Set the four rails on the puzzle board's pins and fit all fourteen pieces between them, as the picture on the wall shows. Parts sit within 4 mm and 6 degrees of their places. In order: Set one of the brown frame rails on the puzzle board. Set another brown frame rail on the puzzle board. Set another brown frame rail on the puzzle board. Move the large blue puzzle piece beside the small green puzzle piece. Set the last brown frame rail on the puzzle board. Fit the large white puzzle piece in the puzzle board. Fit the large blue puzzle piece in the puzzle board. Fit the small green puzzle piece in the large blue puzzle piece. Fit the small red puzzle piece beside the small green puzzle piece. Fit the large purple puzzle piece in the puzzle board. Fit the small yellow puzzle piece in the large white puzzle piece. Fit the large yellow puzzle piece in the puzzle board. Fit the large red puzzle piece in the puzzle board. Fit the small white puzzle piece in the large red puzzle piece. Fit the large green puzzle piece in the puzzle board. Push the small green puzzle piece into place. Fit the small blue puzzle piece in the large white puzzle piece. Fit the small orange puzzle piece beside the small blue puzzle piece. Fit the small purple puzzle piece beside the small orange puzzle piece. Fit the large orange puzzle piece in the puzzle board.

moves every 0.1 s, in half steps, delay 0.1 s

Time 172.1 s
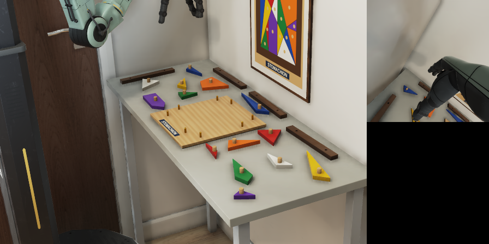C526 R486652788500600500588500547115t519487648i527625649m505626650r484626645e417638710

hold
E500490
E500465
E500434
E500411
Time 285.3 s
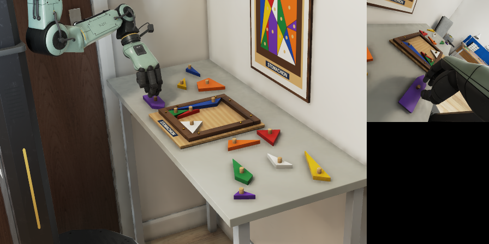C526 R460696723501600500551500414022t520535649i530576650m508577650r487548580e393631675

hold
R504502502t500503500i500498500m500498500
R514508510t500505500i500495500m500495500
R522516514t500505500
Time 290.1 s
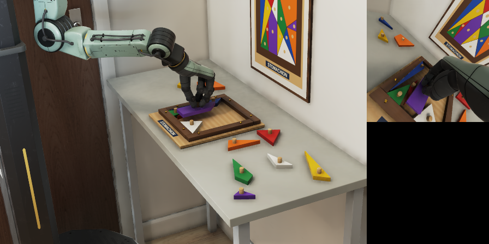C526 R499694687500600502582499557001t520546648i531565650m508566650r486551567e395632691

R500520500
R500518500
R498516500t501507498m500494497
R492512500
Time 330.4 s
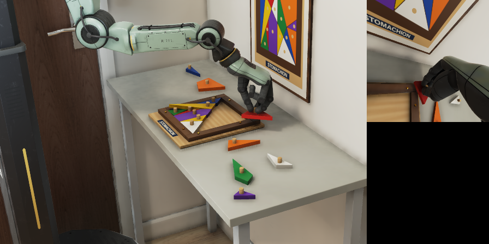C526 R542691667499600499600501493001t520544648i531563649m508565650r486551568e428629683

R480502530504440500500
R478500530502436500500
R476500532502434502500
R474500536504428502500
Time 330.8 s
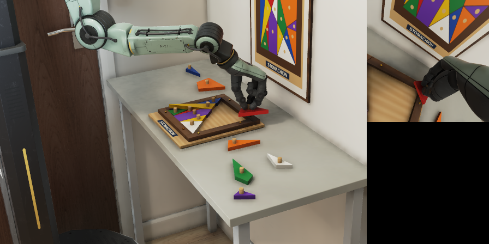C526 R537691673500600500592500538001t520544648i531562649m508565650r486551568e428629681

R474502540504422502500
R474500540502420502500
R472500540502420502500
R472500540504420502500
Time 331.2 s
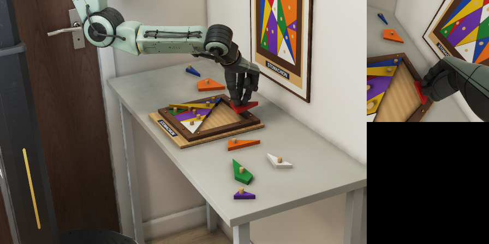C526 R531691681500600500557500582001t520544648i531562649m508565650r486551568e436626678

R472500540504420502500
R472500540502420502500
R472502540502422502500
R472502538502428504500
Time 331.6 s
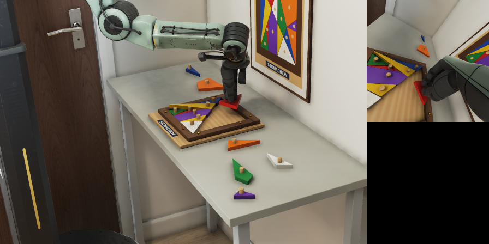C526 R525691690500600501499499600001t520544648i531562649m508565650r486551568e448621678

R476502532502436504500
R484502522500454502500
R490500514500472502500
hold
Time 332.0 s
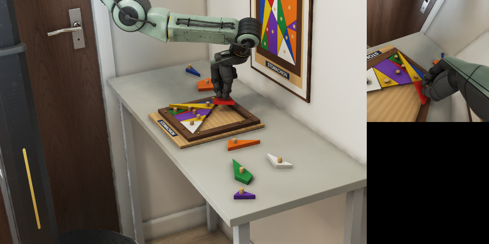C526 R520692697499600502453498588001t520544648i531562649m508565650r486551568e456617682

Rt499505499i499499500m500497499r500501500
Rr500500501
R500500500500500500500r500500502
R500500502500498500500
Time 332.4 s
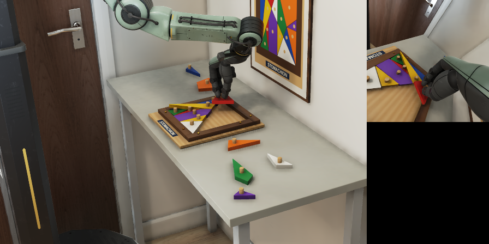C526 R519691698498600502449497586001t519544649i531563650m509565650r486551568e457616682

R500504502500492500500
R502508502500488498500
R502516502
R500522502
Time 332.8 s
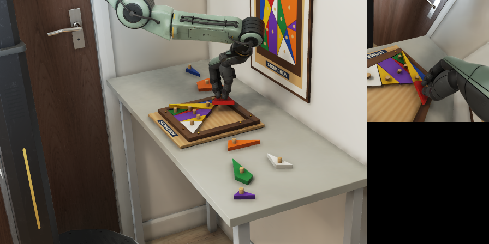C526 R519692698498600502444497583001t519544649i531563650m509566650r486551570e459615683

R498524500
R500520500
R502516500
R500512500
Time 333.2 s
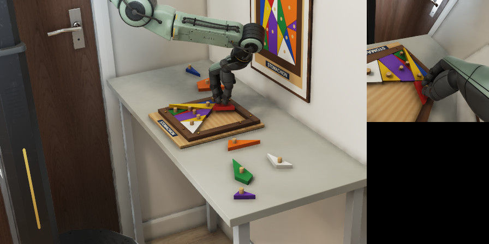C526 R519698698498600502444498583001t519544649i531563650m509566650r486551570e461614683

R498506506
R498502512
R498502512
R498500508
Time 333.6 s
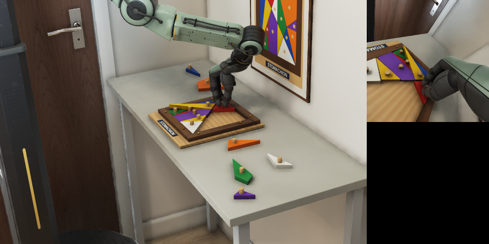C526 R519699700498600502444498583001t519544649i531563650m509566650r486551570e461614683

R498500504
hold
hold
Rt499503499r500500501
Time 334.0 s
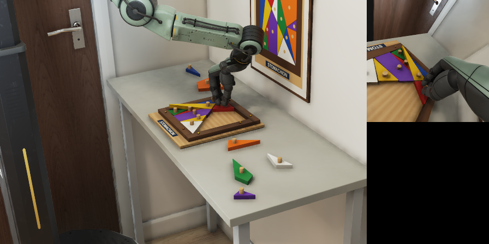C526 R519699701499600502444498583001t519544649i531563650m509565650r486551570e461614684

R500498500t500501500i500499500m500499500r500500501
Rt500499500i500501500m500501500r500500499
R500498500r500500499
Rt500499500i500502500m500501500
Rt500499500m500502500
Rt500496500i500504500m500504500
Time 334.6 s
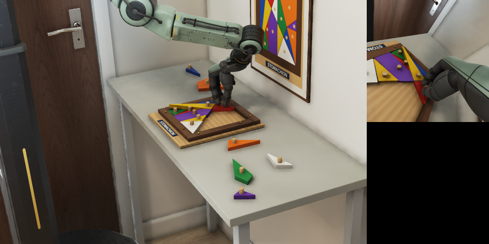C526 R519699701499600502444498583004t520542649i531565650m509567651r486551569e461614684

R500496500t500493499i501511500m500510499r500499504
R500480500t500492499i500512500m500510499r500499506
R500466498t500495500i500508500m500506500r500499507
R504470486500508500500t500499500r500499506
